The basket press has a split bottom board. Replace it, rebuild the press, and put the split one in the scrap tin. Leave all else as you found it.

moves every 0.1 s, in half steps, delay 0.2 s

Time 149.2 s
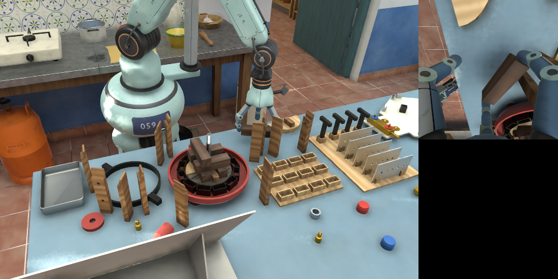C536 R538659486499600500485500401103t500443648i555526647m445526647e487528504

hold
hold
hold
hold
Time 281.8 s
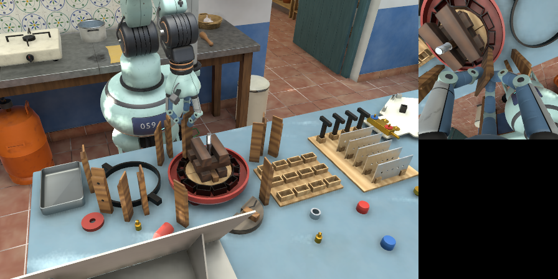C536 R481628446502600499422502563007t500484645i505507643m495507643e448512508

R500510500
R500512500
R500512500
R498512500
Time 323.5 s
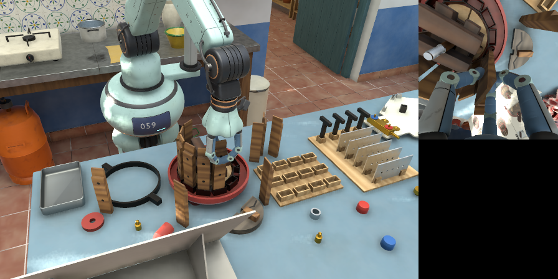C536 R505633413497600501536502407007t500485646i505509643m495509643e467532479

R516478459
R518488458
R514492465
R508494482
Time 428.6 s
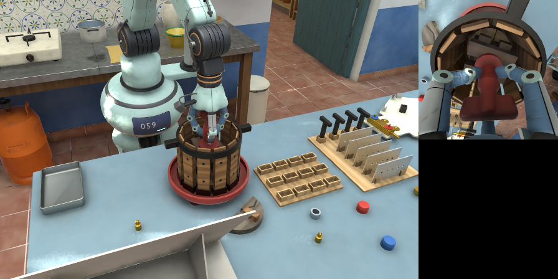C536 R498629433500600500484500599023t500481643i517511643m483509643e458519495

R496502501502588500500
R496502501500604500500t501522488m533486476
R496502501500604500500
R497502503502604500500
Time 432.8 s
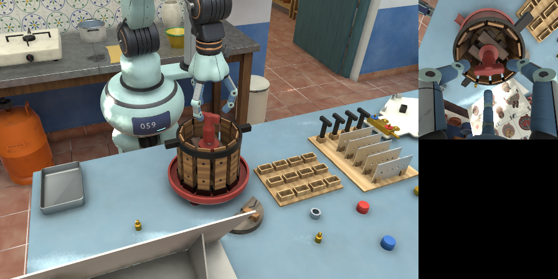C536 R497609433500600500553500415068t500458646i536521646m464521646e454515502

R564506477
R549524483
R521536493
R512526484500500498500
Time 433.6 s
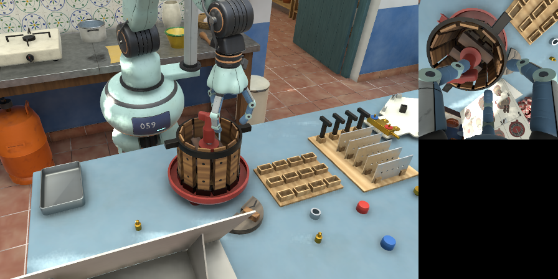C536 R509614426500600500553500415068t500458646i536521646m464521646e462521493

R464500472
R456502489
R452502506
R461500525t500499501
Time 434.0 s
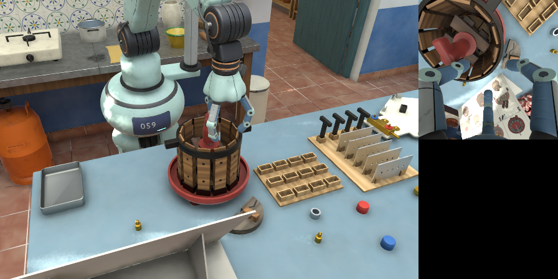C536 R505615418500600500553500415068t500459646i536521646m464521646e462524488

R473500538t500498501
R491500546
R508502546t500497501
R526502537
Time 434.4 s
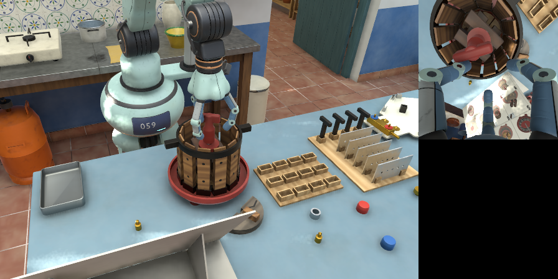C536 R497615421500600500553500415066t500460646i536521646m464521646e457520493

R539500525t500497500
R545500507t500498500
R545502490
R537502474
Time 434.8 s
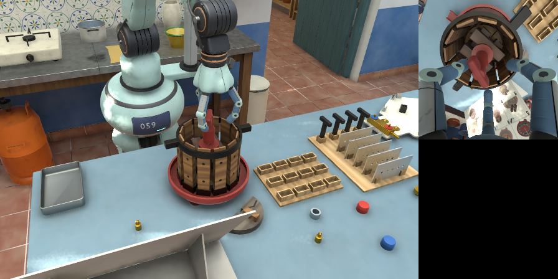C536 R501615430500600500554500416069t500457647i536521646m464521646e458518497

R525500461t500502499
R505500455t500503499
R488502454t500504499
R470502464t500505499
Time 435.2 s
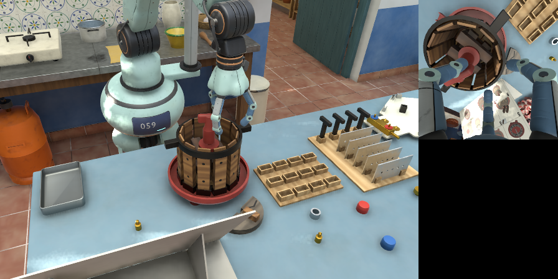C536 R509615426500600500553500416071t500454647i536521646m464521646e463522492

R459500477t500504500
R454500497t500502500
R454502514
R465502532
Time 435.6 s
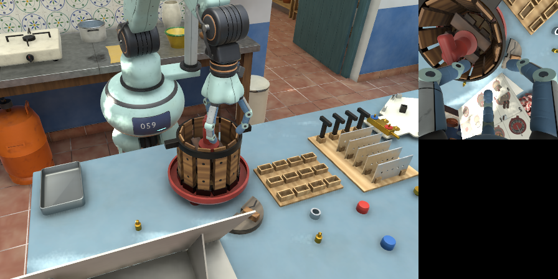C536 R504615418500600500553500415067t500460646i536521646m464521646e462524488

R479500540t500497501
R499500546
R515502544t500496501
R533502533
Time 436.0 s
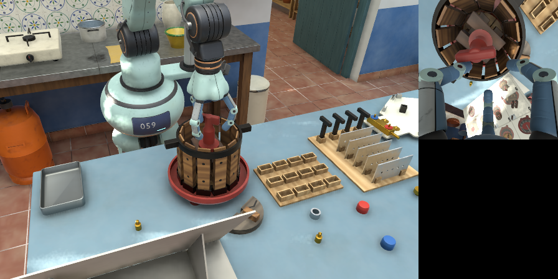C536 R497616422500600500553500415066t500462646i536521646m464521646e457519493

R544500520t500497500
R548500500
R543502481
R530502465
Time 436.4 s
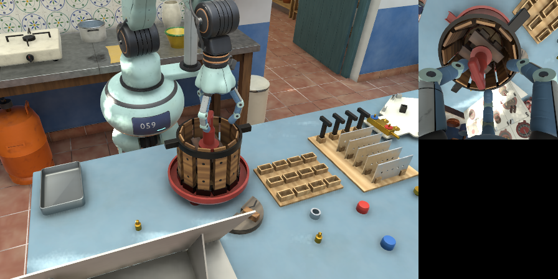C536 R501616430500600500554500416068t500457647i536521646m464521646e458518497

R516502457t500502499
R497500455t500504499
R481500457
R465500470t500505500
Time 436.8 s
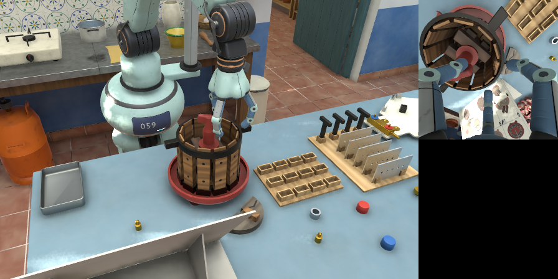C536 R509616424500600500553501415071t500454647i536521646m464521646e463523491

R455502485
R454502506
R458502523
R472500536
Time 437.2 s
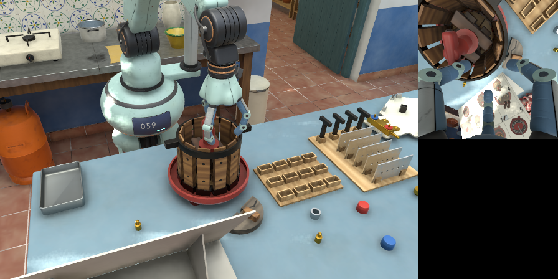C536 R503616417500600500553500415066t500460646i536521646m464521646e461524488

R487500545t500497500
R507500544t500496500
R525502539t500496501
R538502527t500496501
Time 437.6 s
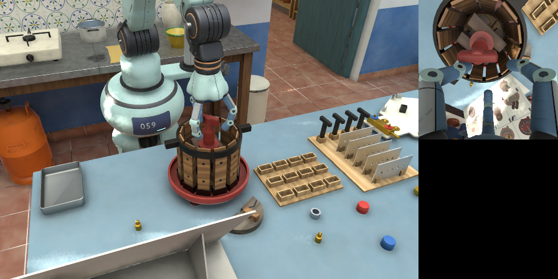C536 R497616423500600500553500415066t500461646i536521646m464521646e457519494

R544500511
R545500490
R541502475
R525502462t500502499
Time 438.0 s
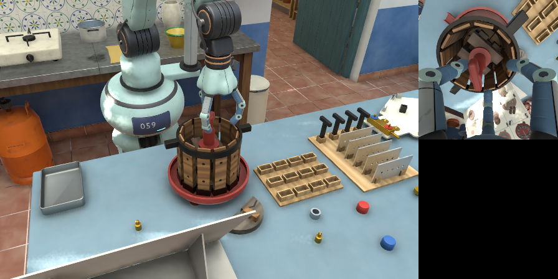C536 R503617430500600500553500415070t500456647i536521646m464521646e459518496

R509500454t500503499
R489500455t500504499
R472502462t500505499
R459502476t500505500
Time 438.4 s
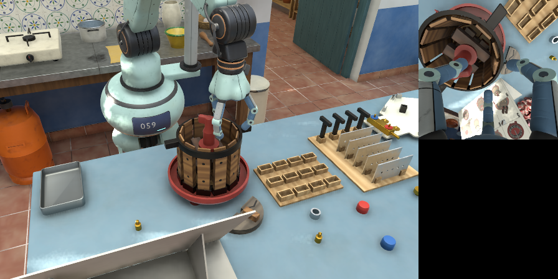C536 R509617423500600500553501415071t500454647i536521646m464521646e463523490

R453502494
R456500513
R465500525t500498500
R478500520
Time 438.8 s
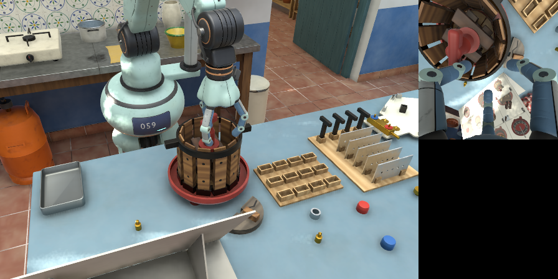C536 R503617418500600500553500415066t500461646i536521646m464521646e461523488

Rt500496500
Rt500496501
Rt500495501
R500498502
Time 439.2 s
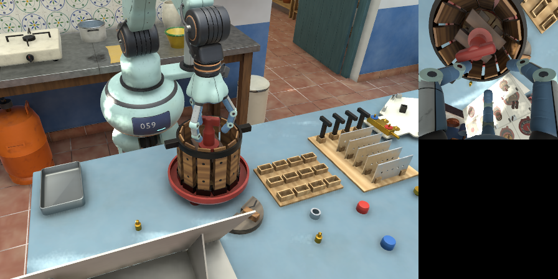C536 R497617421500600500553500415066t500461646i536521646m464521646e458521492

R504482499
R504468501
R503474528
R502486555t500501499
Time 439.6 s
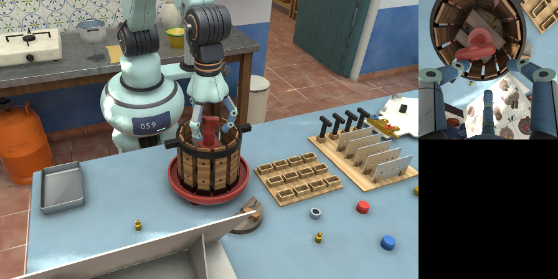C536 R497615421500600500553500415069t500457647i536521646m464521646e458520492

R500494558
R498498542t500501500
R499500521
hold
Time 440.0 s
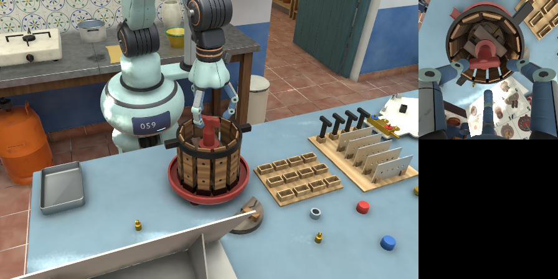C536 R497612429500600500553500415069t500457647i536521646m464521646e455516499

Rt500501500
hold
R500504500
R500520500
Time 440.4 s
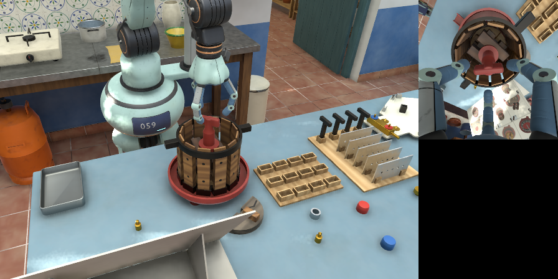C536 R497611433500600500553500415068t500457647i536521646m464521646e455515501

R500538500t500506500i495497500m505497500
R500550500t500503500i496498500m504498500
R500554500t500515496i482489495m518490495
R500552500t500505500i496498500m504498500
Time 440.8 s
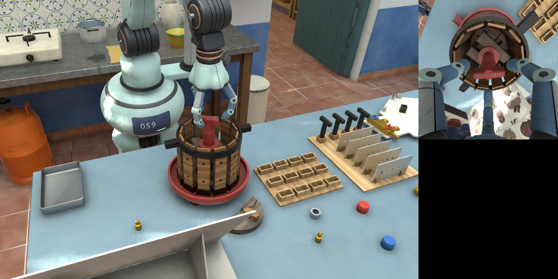C536 R497616433500600500553500415067t500459647i536521646m464521646e455516499

R500550500t500504501i497498501m503498501
R500542500t500502500i496498500m503498500
R500536500t500516495i479488492m520488492
R500520500t500506498i494496498m506497498
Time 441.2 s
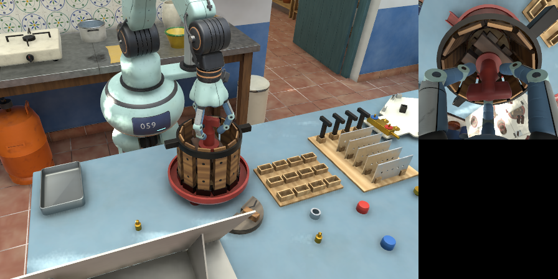C536 R497626433500600500553500415044t500469645i526515645m474515645e458519495

Rt500496502i506503502m495503502
Ri511507504m490507504
Rt500507498i489494496m510495497
R500500500t500525489i469483483m530483484
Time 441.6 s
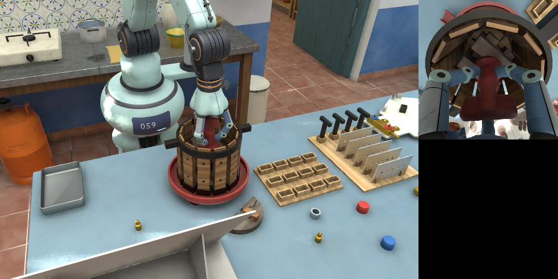C536 R497632433500600500553500415028t500477644i519510643m481510643e459520493

Rt500503501i497499501m502499501
Rt500498503i501501502m499501502
Rt500508497i485492493m515493493
R500502500t500523487i470483479m530483479
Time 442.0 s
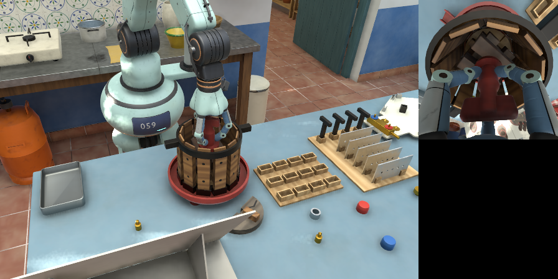C536 R497632433500600500553500415025t500479644i518510644m482510644e459520493

Rt500528482i464479470m536480471
Rt500526484i465480471
Rm534482473
Rt500525485
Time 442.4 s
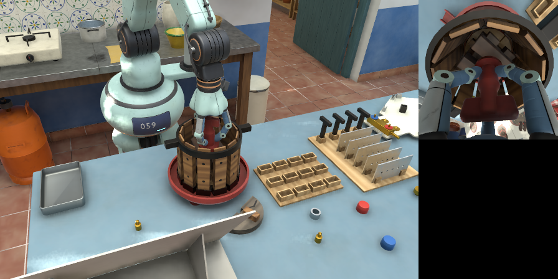C536 R497632433500600500553500415023t500481644i517510644m483509644e459520493

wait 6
R500496500500526500500
R500498500500552500500
R502498500500562500500
R502498500500562500500m534483474
R500498500500562500500
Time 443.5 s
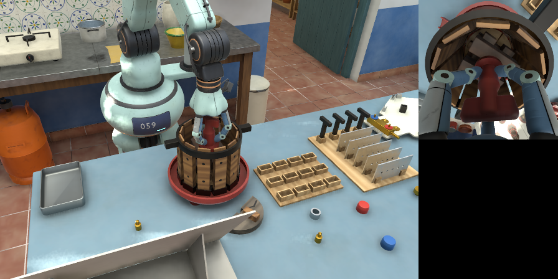C536 R497632433500600500542500409023t500481644i518510644m483509644e459520493

R500498500500562500500
R502498500500564500500
R502498500500562500500
R502498500500562500500
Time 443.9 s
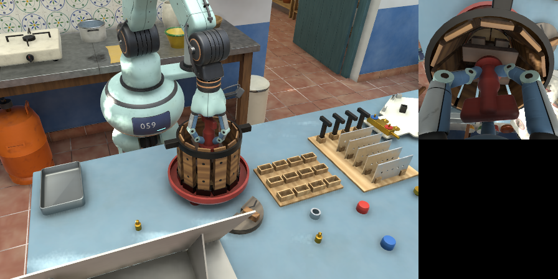C536 R497632433500600500496500400023t500481644i518509644m483509644e459520493

R502498500500562500500
R502498500500562498500i463483471
R501498498500560498500
R500500500500500500500i462485471m530480474
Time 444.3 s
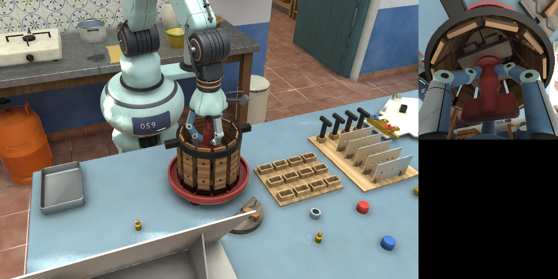C536 R497632433500600500446500416023t500481644i519508644m485511644e459520493

Ri460487471m528478475
hold
hold
hold
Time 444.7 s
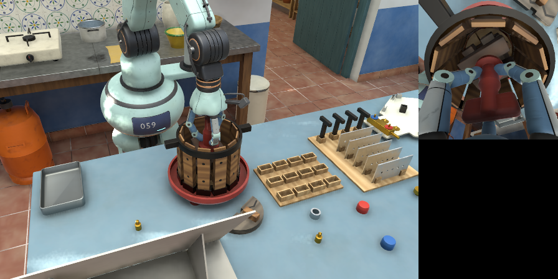C536 R497632433500600500437500423023t500481644i520508645m485511644e459520494

Rt501523486i462484471m529480476
Rt500512495i479492490m515489491
Rt500499500i500500501m500500501
Rt500498500i502501500m498501500
Rt500496500i503502500m497502500
Rt500487501i510507500m487506500
Rt500478501i516513500m479510501
